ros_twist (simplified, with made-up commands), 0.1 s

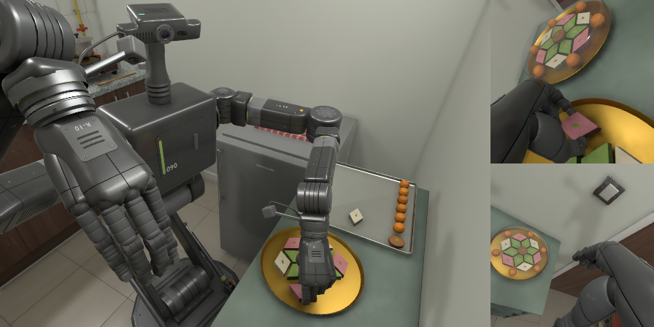R 424 -322 398, 0 0 -100, 100 0 0, 96, tips 15 -12 123, 21 106 124, 4 106 125, -13 107 122, -28 104 102. L 522 -25 24, 0 0 -100, -65 76 1, 20, tips 15 -22 124, 15 -70 126, 7 -44 66, -10 -41 59, -21 -41 54. Base. Camera 669 -420 655, -53 63 -57, 76 66 2

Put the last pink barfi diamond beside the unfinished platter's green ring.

right_twist: {linear: {x: 0.000, y: 0.000, z: 0.000}, angular: {x: 0.00, y: 0.00, z: 0.00}}
right_gripper: {position: 0.096}
right_thumb: {thumb_x: 0.000, thumb_y: 0.000, thumb_z: 0.000}
right_index: {index_x: 0.000, index_y: 0.000, index_z: 0.000}
right_middle: {middle_x: 0.000, middle_y: 0.000, middle_z: 0.000}
right_ring: {ring_x: 0.000, ring_y: 0.000, ring_z: 0.000}
right_little: {little_x: 0.000, little_y: 0.000, little_z: 0.000}
left_twist: {linear: {x: 0.000, y: 0.002, z: -0.005}, angular: {x: 0.00, y: 0.00, z: 0.00}}
left_gripper: {position: 0.020}
left_thumb: {thumb_x: 0.000, thumb_y: 0.016, thumb_z: 0.000}
left_index: {index_x: 0.000, index_y: -0.015, index_z: 0.000}
left_middle: {middle_x: 0.000, middle_y: 0.000, middle_z: 0.000}
left_ring: {ring_x: 0.000, ring_y: 0.000, ring_z: 0.000}
left_little: {little_x: 0.000, little_y: 0.000, little_z: 0.000}
cmd_vel: {linear: {x: 0.000, y: 0.000}, angular: {z: 0.00}}
